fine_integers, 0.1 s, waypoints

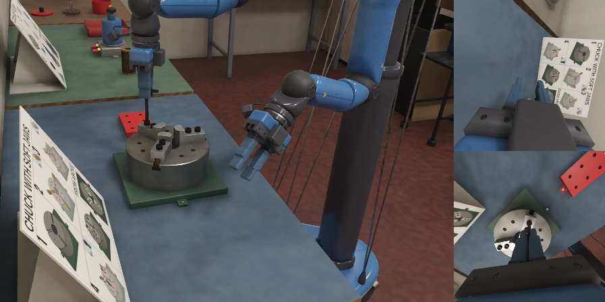R 633 122 216, 0 0 -100, -46 -89 0, 7. L 480 449 166, 66 39 -64, 70 -1 72, 30. Base. Camera 791 1251 685, -28 -83 -49, -96 29 6
63342,12235,21622,-30538,7358,-78,746,48016,44933,16555,16942,19929,11544,2976,0,0,0

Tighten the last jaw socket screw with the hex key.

63161,12167,21552,-24204,20026,-92,9,48001,44943,16557,16979,19916,11469,2976,-5,-20,-1
